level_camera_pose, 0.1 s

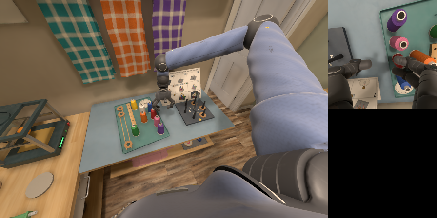R -5 619 583, 1 100 0, -99 1 -15, 50, tips 0 -37 161, 15 36 163, -15 36 163. Base. Camera 765, 0 73 68, 100 0 0
R499655396501600500401501485050t500500500i500500500m500500500 B500500500

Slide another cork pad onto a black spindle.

R485655397500600500400500497050t500501500
